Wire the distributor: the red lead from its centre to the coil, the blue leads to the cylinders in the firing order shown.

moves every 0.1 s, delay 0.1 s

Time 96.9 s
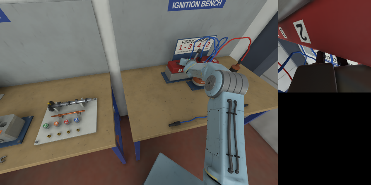C550 R601622433535526590407504535022e574570316

R500498500501500500510
R500498500501500500509
R500498500
hold
hold
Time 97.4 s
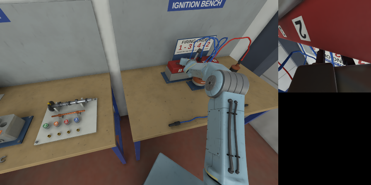C550 R601621433535525590407503536031e575570316

R501502500
R502503499
hold
hold
hold
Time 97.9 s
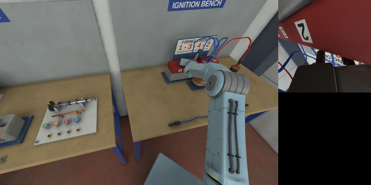C550 R602622433535525590407503535031e575570315

R497496493
R493492483
R488488469e508470479
R484489458500500500497e509464473
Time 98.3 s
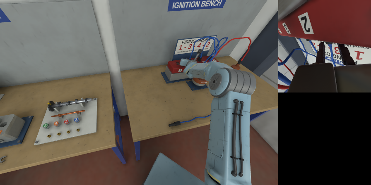C550 R599620428535525590407503535031e575566313

R482491452500500500497e508464470
R480495450499500499500e507468471
R482499451496499497500
R483501452493496493500
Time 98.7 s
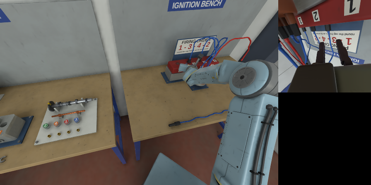C550 R591617407535526590406505535028e579552301

R487502457489493487500
R493504461486491482500
R501505465484490479500
R510507468483489478500
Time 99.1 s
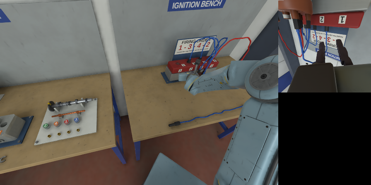C550 R586618388531534589407530521028e576540290

R520508474482489478500
R528509481482489478500
R533510486483488478500
R537510488483488478500
